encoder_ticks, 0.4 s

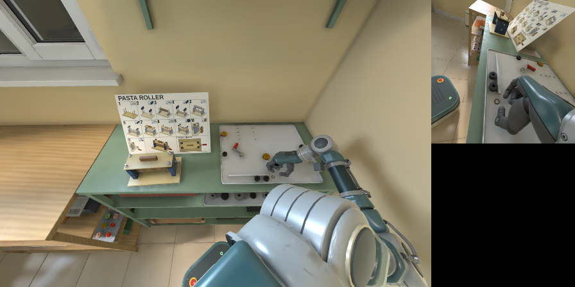R joints -44 31 59 101 91 -89 -59, 180 -467 20, -11 23 -97, 89 45 1, 10, tips 17 29 107, 18 65 108, 7 43 74, -10 40 66, -21 39 60. Torso joints 721. Base. Head -39 50. Camera 109 -54 618, 50 -40 -77, -63 -78 0
1552,2405,2718,3198,3086,1030,1381,10,17,29,107,18,65,108,7,43,74,-10,40,66,-21,39,60,721,0,0,2048,1605,2618

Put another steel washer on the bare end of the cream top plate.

1550,2405,2718,3195,3083,1030,1376,10,17,29,107,18,65,108,7,43,74,-10,41,65,-21,39,60,721,0,0,2048,1605,2618
